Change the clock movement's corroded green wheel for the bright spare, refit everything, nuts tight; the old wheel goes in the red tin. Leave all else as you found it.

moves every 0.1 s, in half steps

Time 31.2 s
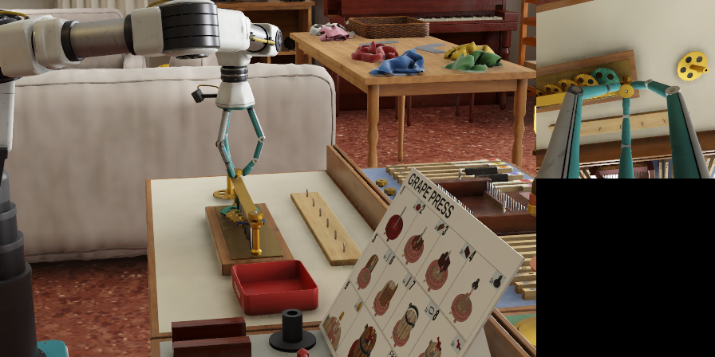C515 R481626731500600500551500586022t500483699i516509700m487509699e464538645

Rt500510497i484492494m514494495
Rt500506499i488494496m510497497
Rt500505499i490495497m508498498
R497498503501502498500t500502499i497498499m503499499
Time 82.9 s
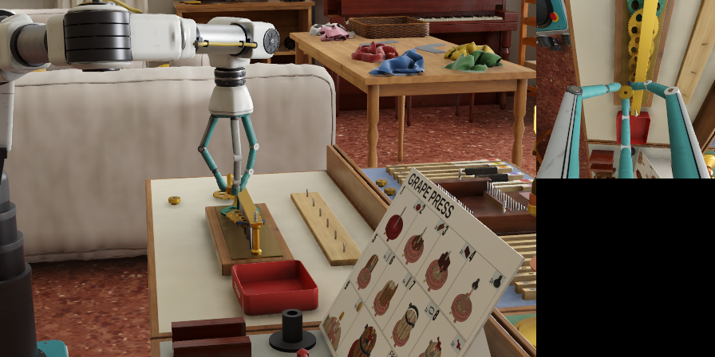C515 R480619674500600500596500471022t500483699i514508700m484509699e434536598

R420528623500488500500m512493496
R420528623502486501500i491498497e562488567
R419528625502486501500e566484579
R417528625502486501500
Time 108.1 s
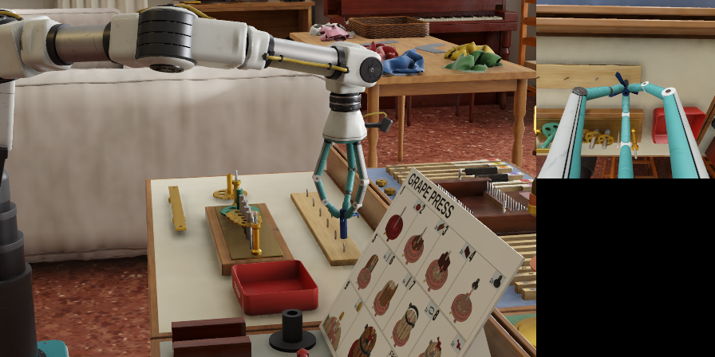C515 R536631666499600500464499407009t500490699i509506699m490506700e457540626

hold
hold
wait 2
R496500500
R496502500
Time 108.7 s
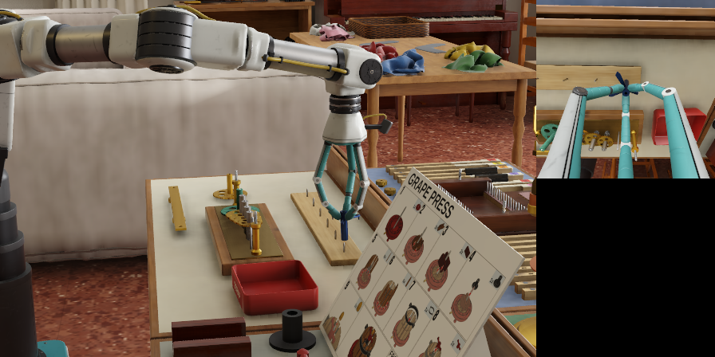C515 R536631666500600500464500407009t500490699i509506699m490506700e457540626

R496506500
R497508501
R497510501
R497508501
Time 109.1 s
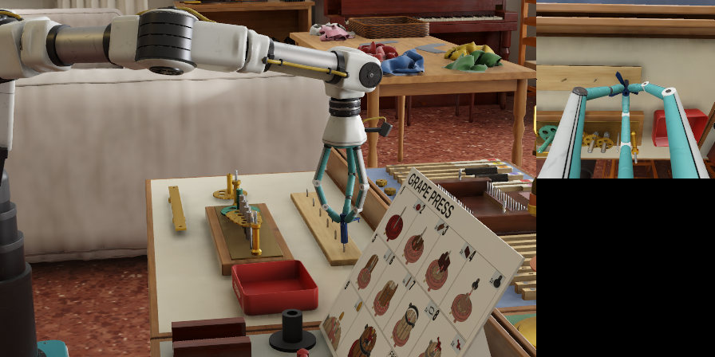C515 R536633666500600500464500407009t500490699i509506699m490506700e457541626

R497506501
hold
hold
hold
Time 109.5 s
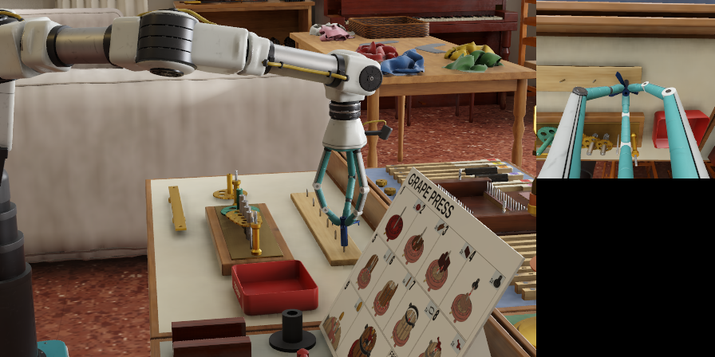C515 R536634666500600500464500407009t500490699i509506699m490506700e457542626

hold
R497502501
R497508501
R500512500
R502512501t500505498i492496497
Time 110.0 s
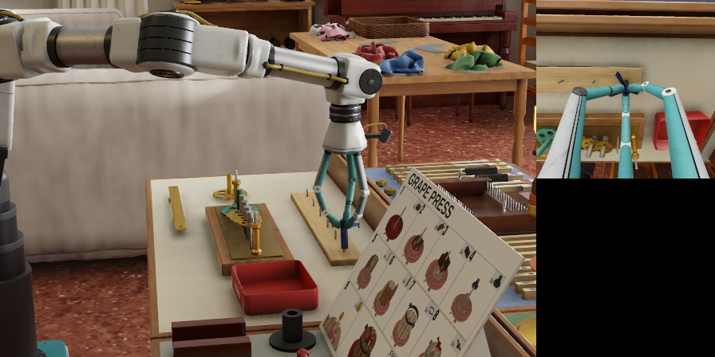C515 R536636666500600500464500407009t500490699i509506699m490506700e457542626

R500510500
R499506502t500504499i494497498m508496497
R497502501t500501499i498499499m503499499
Rt500499500i500501500m499500500
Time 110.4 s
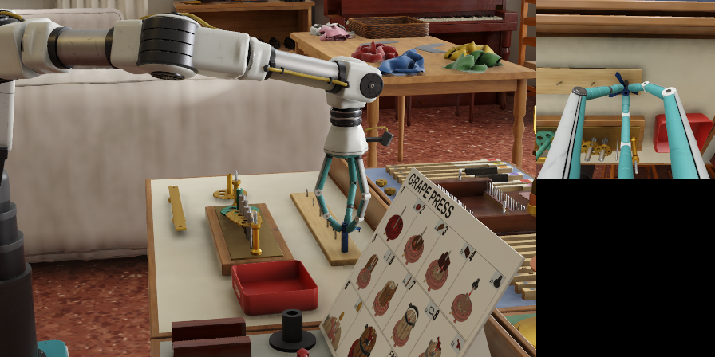C515 R536637666500600500464500407011t500489699i510506699m490506700e458543627

Rt500499500i501501500m499501500
Rt500498500i501501500m498501500
Rt500498500i502501500m498501500
Rt500495500i504502500m496502500
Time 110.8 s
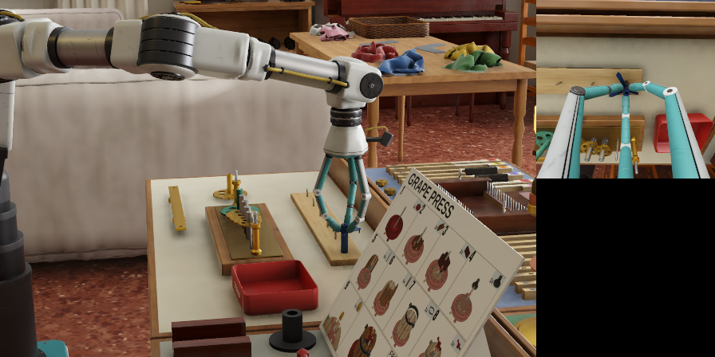C515 R536637666500600500464500407016t500487699i512508699m487508700e458543627

hold
Rt500497500
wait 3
R497486501
R497476501t500498501i502501501m499500500
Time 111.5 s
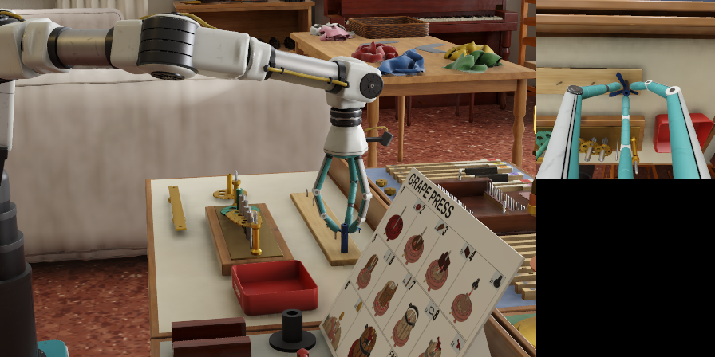C515 R536637666500600500464500407023t500483699i515509699m484509700e458543627

R496458500
R490446503
R472444506
R446450511
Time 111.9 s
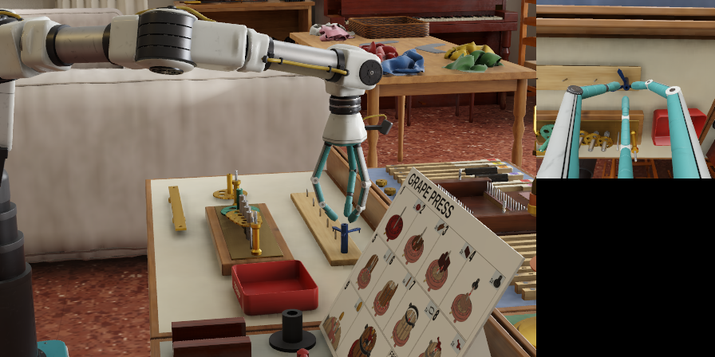C515 R535631666500600500464500407026t500481700i516510700m483509700e457540625

R413462515e463470445
R385470520
R367474523
R358478524
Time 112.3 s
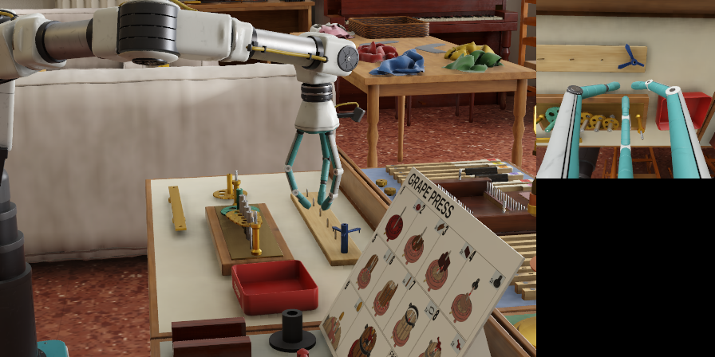C515 R520626668501600499464500407026t500481700i516510700m483509700e450535615

R357478526501500503500
R360480525
R374484522
R396492520
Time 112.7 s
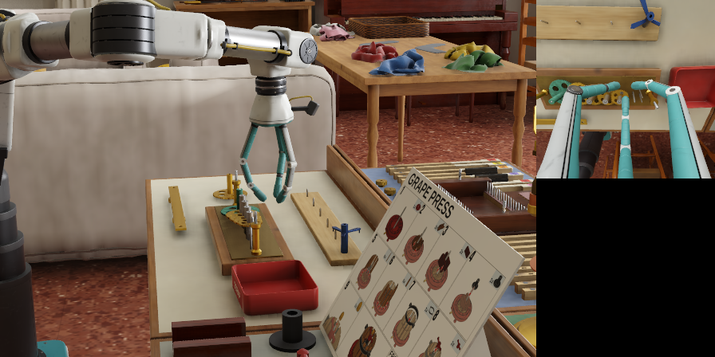C515 R499623672501600500464500407026t500481700i516510700m483509700e442535606

R428506513e482504480
R456514509e491504490
R479516505e497502497
R490512503
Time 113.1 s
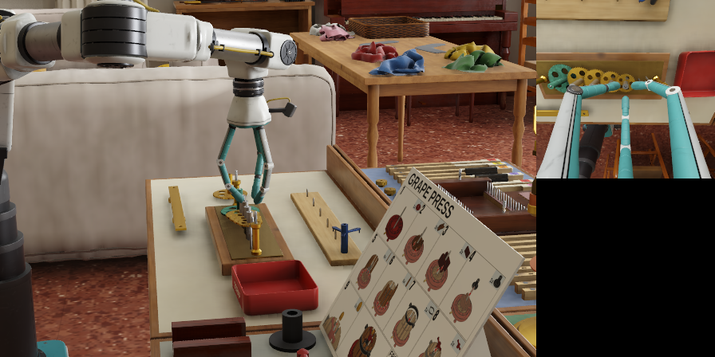C515 R490624674500600500464500407026t500481700i516510700m483509700e439535603

hold
hold
R497500501
hold
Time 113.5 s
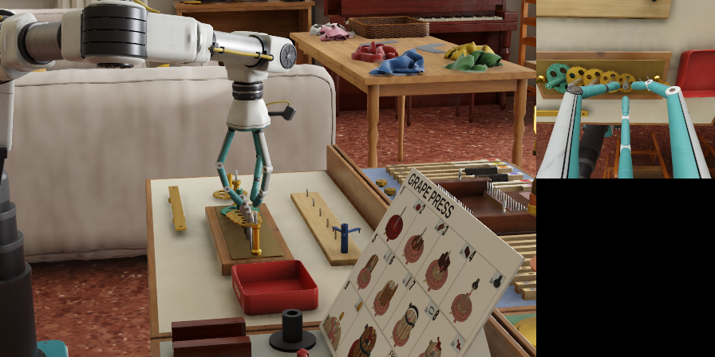C515 R490626674499600500464500407026t500481700i516510700m483509700e439535603

hold
hold
R497508501
R497520501
R497532501
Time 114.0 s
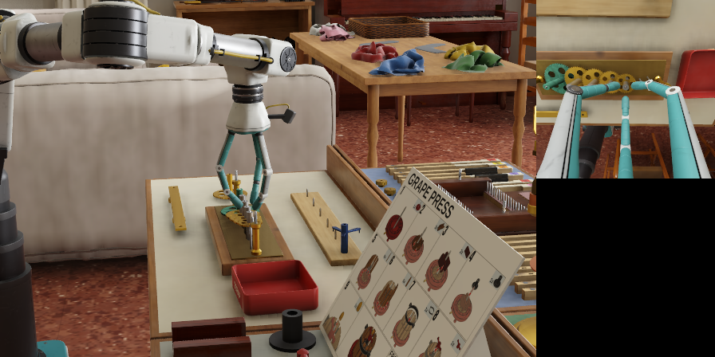C515 R490628674499600500464500407026t500481700i516510700m483509700e439536603

R499538502
R499532502
R497522501
hold
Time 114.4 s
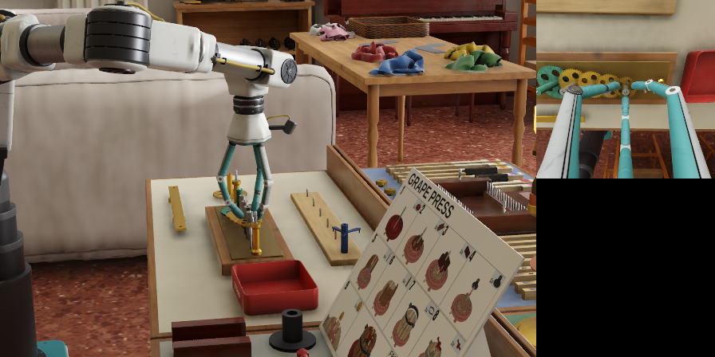C515 R490633674499600500464500407026t500481700i516510700m483509700e440537604

hold
hold
Rt500504500i497498500m503498500
Rt500506500i495497500m505497500
Rt500506500i495497500m505497500
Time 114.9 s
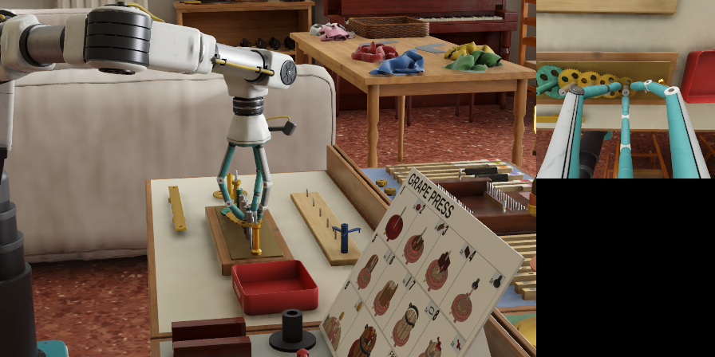C515 R490633674500600500464500407019t500485700i514508700m486508700e440538604

Rt500506500i495497500m505497500
Rt500506500i495497500m505497500
Rt500502499i495497499m501500499
Rt500505498i494496497m506497497
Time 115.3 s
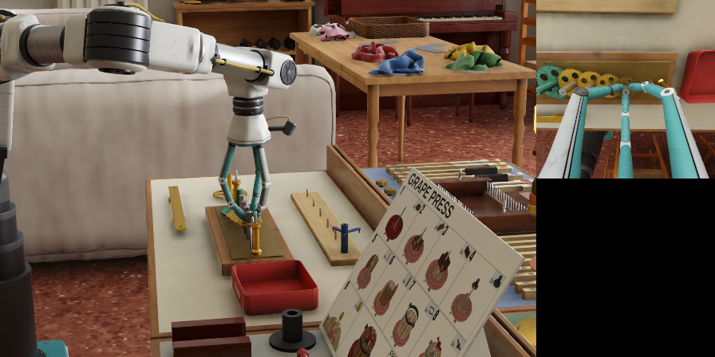C515 R490633674500600500464500407011t500489700i510506701m489506700e440538604

Rt500508496i490494495m511494495
Rt500506498i494496497m508496497
hold
hold
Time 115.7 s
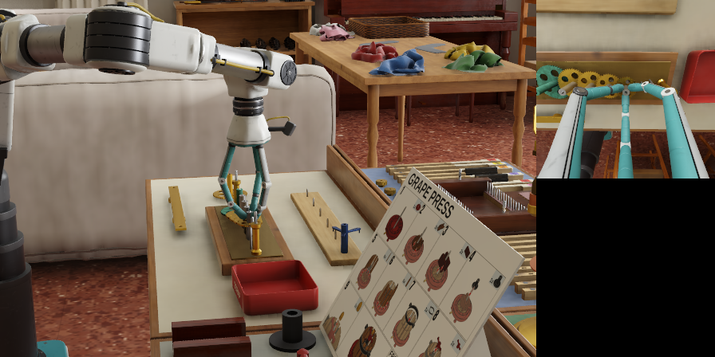C515 R490633674499600500464500407010t500490699i510506700m490506699e440538604

R498484499i493496497
R498470499
R499444502t500506498
R499426502
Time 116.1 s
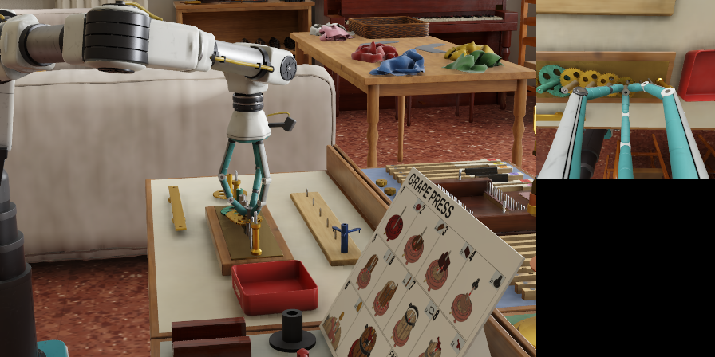C515 R490630674499600500464500407010t500490700i510506699m490506699e440537603

R497418501t500507498i492495497m509495497
R497422501
R497428501i491494497
R501440503t500507498i490494496m509495497e495478502
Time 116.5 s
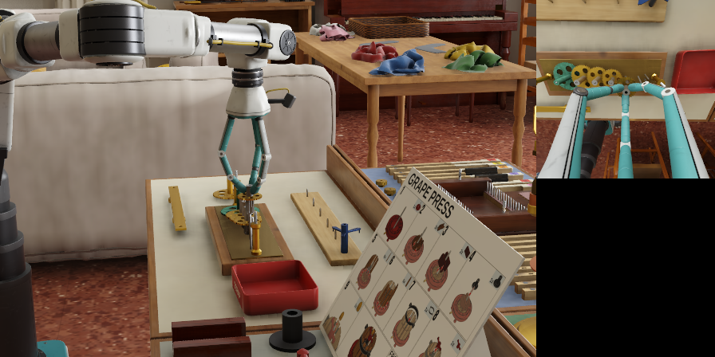C515 R490618674500600500464500407009t500490700i510506700m490505699e438534602

R517454507
R540468513
R570490523
R600512530
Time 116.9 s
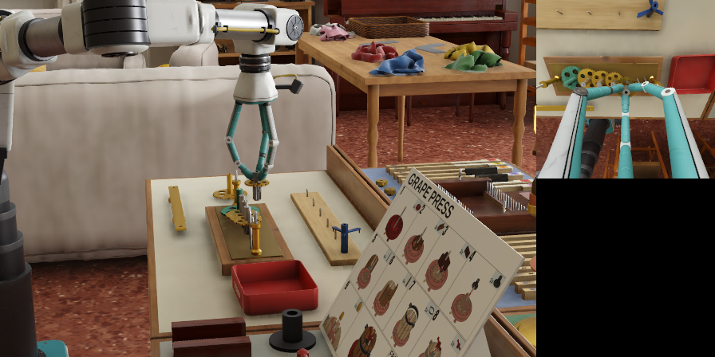C515 R495613675499600500464500407009t500490700i510506700m490505700e441531606

R621528536
R633536539
R639538539e572520603
R635540539e569522610
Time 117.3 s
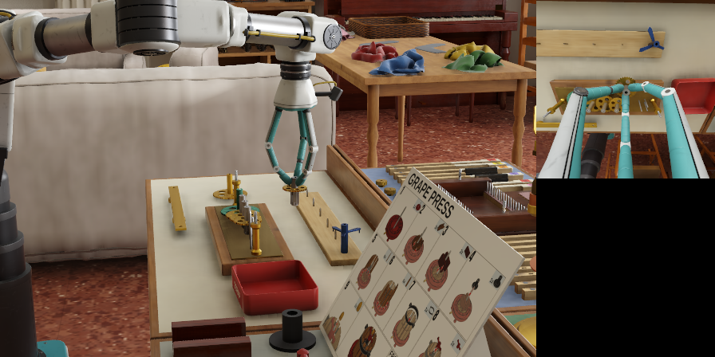C515 R515618680498600500464499407009t500490700i510506700m490505700e452532620

R617548535e556532599
R591556526
R556554515
R529546509
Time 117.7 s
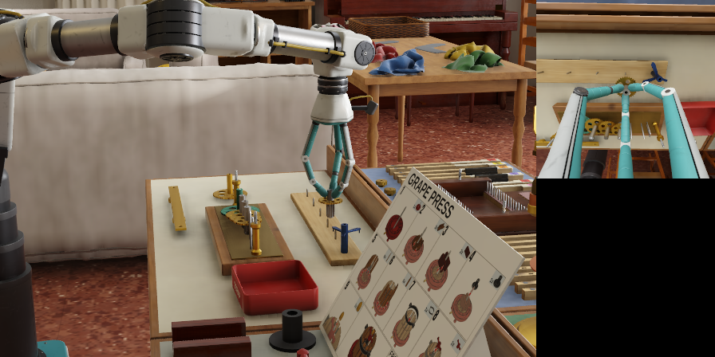C515 R532627685498600500464499407009t500490700i510506700m490505700e460537634

R511530504
R502518501
hold
Rm510496497
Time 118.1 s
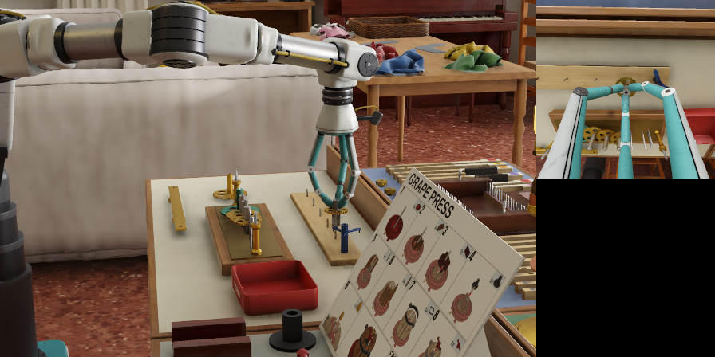C515 R534631685499600500464500407009t500490700i510506700m490505700e461539635

hold
hold
R495498502
R493498502
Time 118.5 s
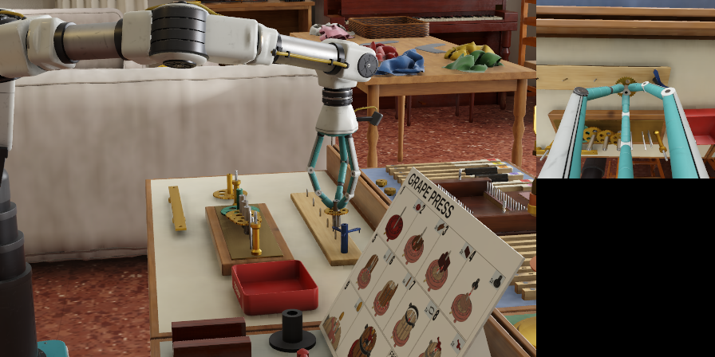C515 R533631685500600500464500407009t500490700i510506700m491506700e461540635

R493502502
R495504502
R496508500
R497510501
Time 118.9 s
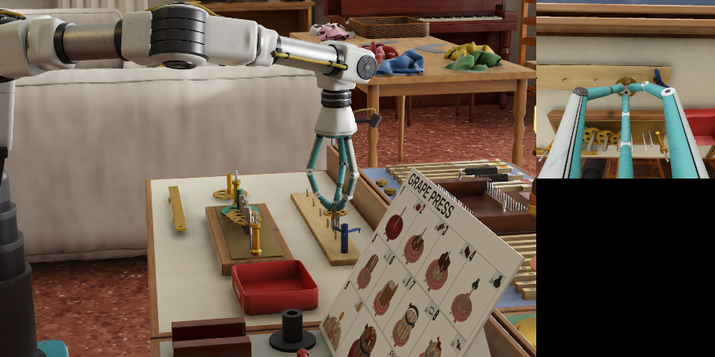C515 R533632685499600500464500407009t500490700i510506700m491506700e461540635

R497508501
R497506501
hold
hold
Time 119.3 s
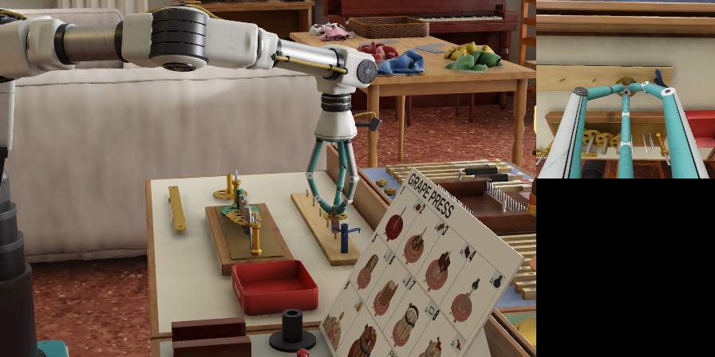C515 R533634685499600500464500407009t500490700i510506700m491506700e461541635

hold
hold
R499504504
R499512504
R499516504
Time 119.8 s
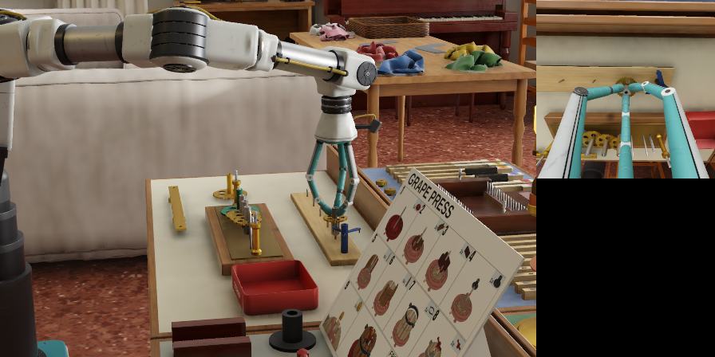C515 R533636685499600500464500407009t500490700i510506700m491506700e461541635

R499514502t500505498i492496497m507496497
Rt500502499i497499499m502499499
Rt500499500i501500500m499500500
Rt500499500i501500500m499501500
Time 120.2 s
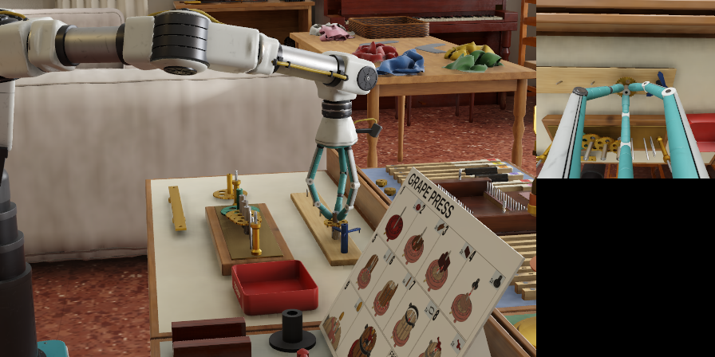C515 R533637685499600500464500407012t500489700i511507700m489506700e462543636

Rt500498500i502501500m499501500
Rt500498500i502501500m498501500
Rt500494500i504502500m496502500
Rt500493500i504502500m495503500
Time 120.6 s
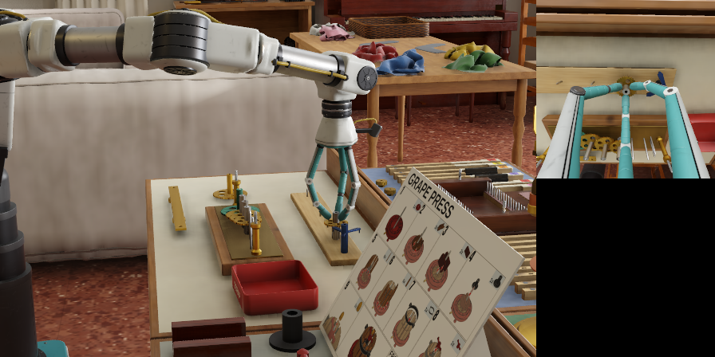C515 R533637685500600500464500407020t500484700i515509700m486508700e462543636

hold
hold
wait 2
R497488501
R497476501
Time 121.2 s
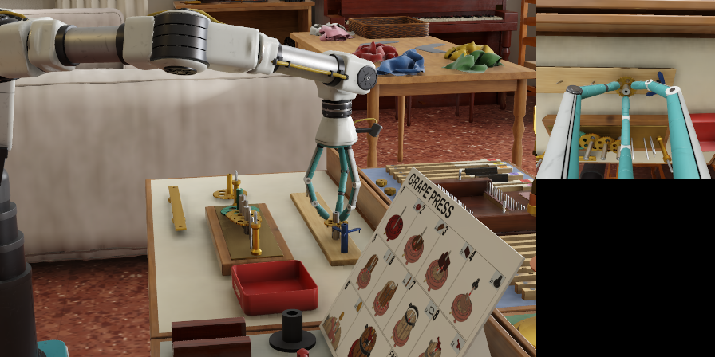C515 R533637685499600500464500407026t500481700i516510700m483510700e462542636

R497458503
R491448501
R472446500
R448450497
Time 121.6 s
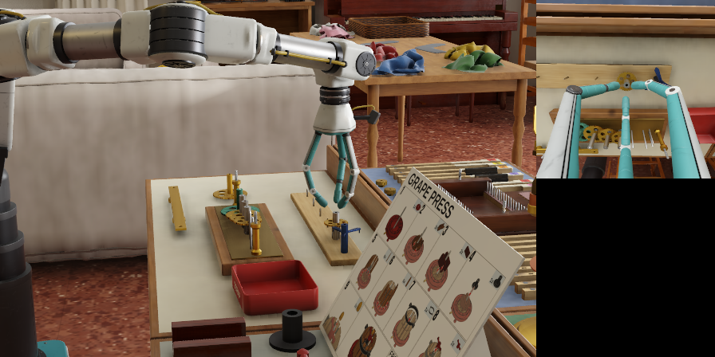C515 R531630686500600500464500407026t500481700i517510700m483510700e461539634

R414462495
R389470493e460472427
R370476493500500500500
R362478491
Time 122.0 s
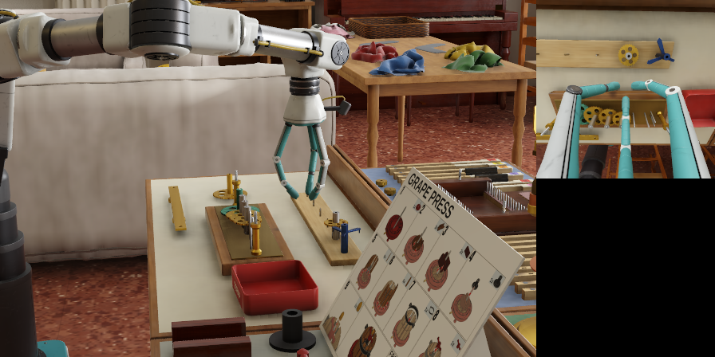C515 R515625684501600500464500407026t500481700i517510700m483510700e455534623

R359478493
R364480492
R381486492e456496442
R402494494
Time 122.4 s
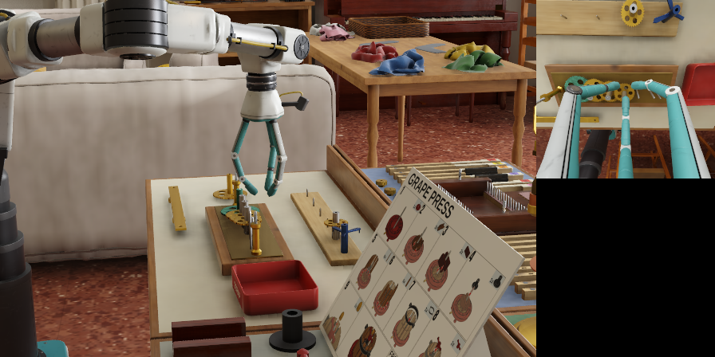C515 R495623683501600500464500407026t500481700i517510700m483510700e446533612

R432506497
R461514500
R482516502
R491512501
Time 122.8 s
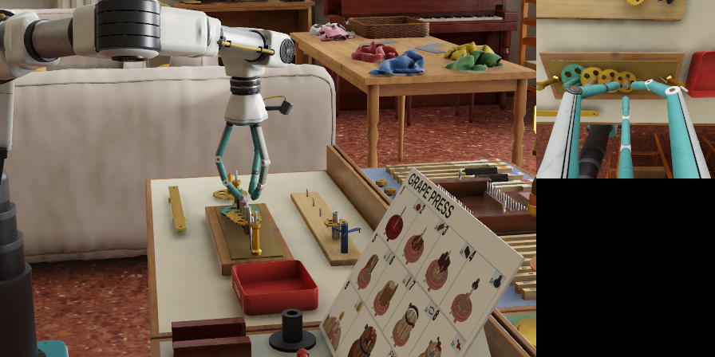C515 R489625683500600500464500407026t500481700i517510700m483510700e444533608

hold
hold
hold
hold
R497510501
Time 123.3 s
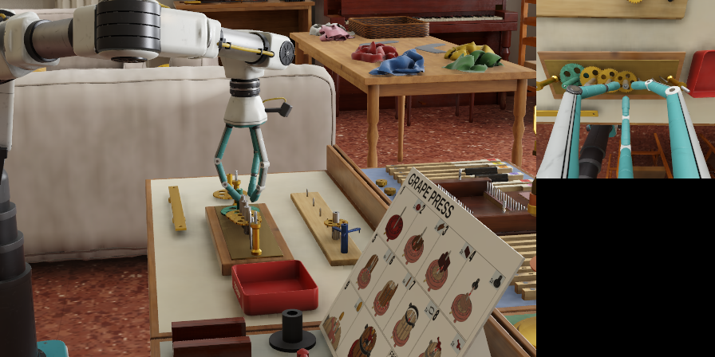C515 R488626683500600500464500407026t500481700i517510700m483510700e444534608

R497522501
R497534501
R497538501
R499532502
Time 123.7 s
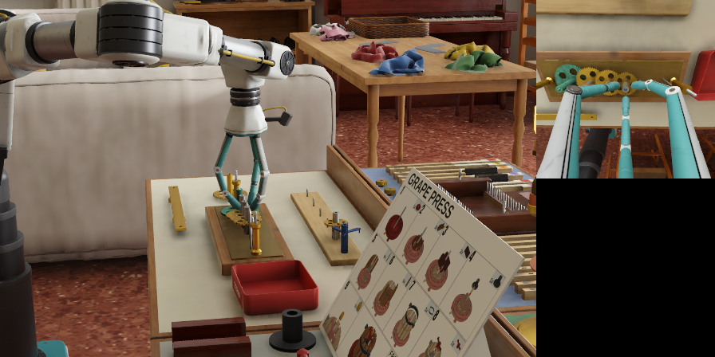C515 R488631683500600500464500407026t500481700i517510700m483510700e445535609

R499522502
hold
R497502501
hold
Rt500503500i496498500m504498500
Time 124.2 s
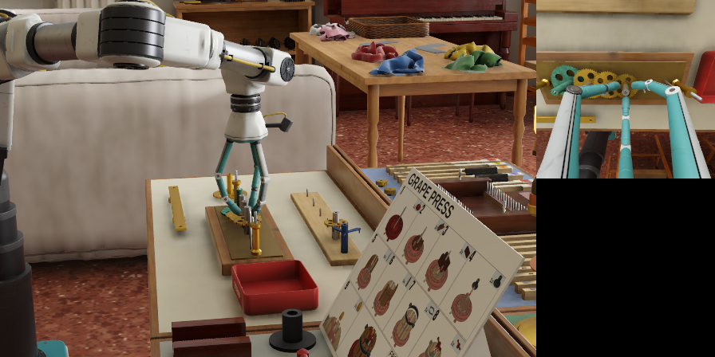C515 R488633683500600500464500407026t500481700i517510700m483510700e445536609

Rt500505500i494497500m505497500
Rt500505500i495497500m505496500
Rt500505500i494497500m505496500
Rt500505500i495497500m506497500
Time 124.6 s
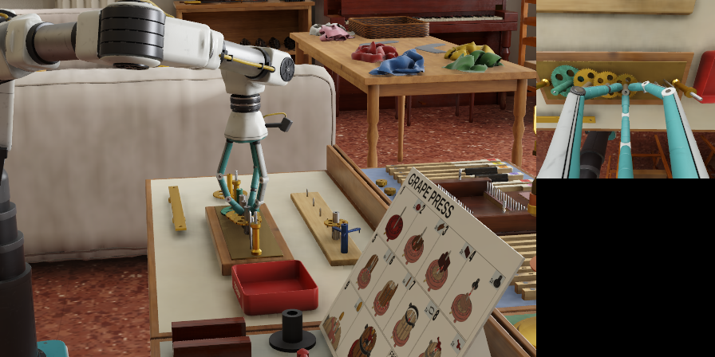C515 R488633683500600500464500407013t500487700i510506700m489506700e445536609

Rt500505500i498499499m502499499
Rt500503498i495497497m506497497
Rt500507497i489493495m511494495
hold
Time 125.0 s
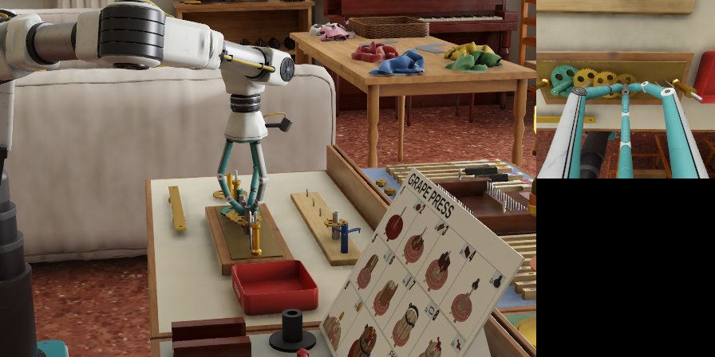C515 R488633683500600500464500407010t500489699i509506700m490505700e445536609

hold
R497486501i490494496
R497474501
R497450501
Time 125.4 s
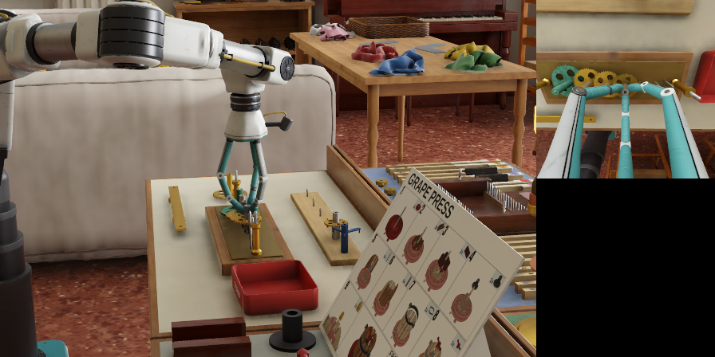C515 R488632683500600500464500407009t500489699i509505700m490505700e445536609

R497432501e491478495
R497422501e490474494
R497422501e490474494
R497430501
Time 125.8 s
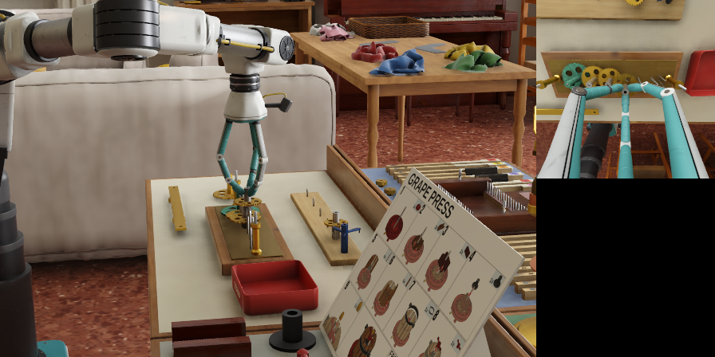C515 R488622683500600500464500407009t500489699i509505700m490505700e443532608

R499442502
R508450507
R520458514
R543476527
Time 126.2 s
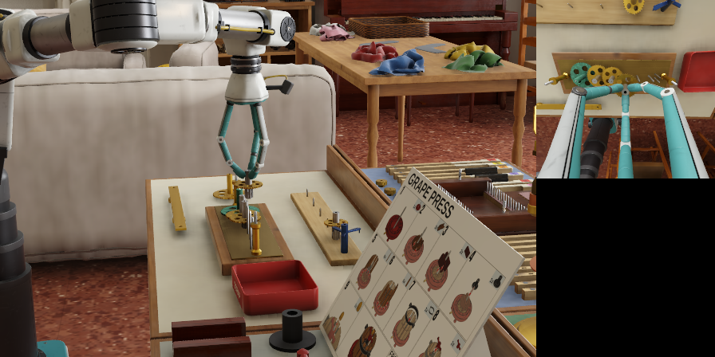C515 R490614683500600500464500407009t500489699i509505700m490505700e443530608

R567496539
R591514552
R609526562e565506594
R618530567e567512605
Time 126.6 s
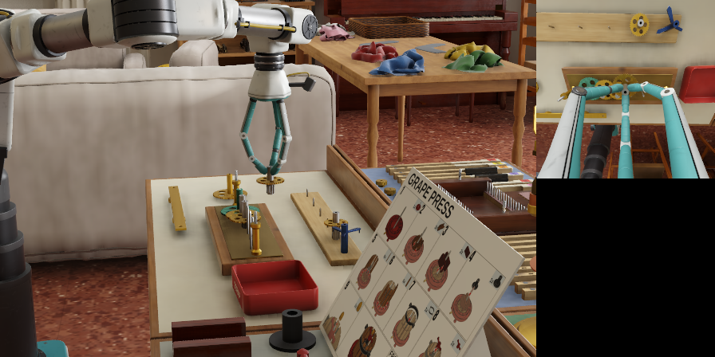C515 R502615690499600500464500407009t500489699i509505700m490505700e451529619

R620532568e565518613
R620534568
R613538563
R591546552
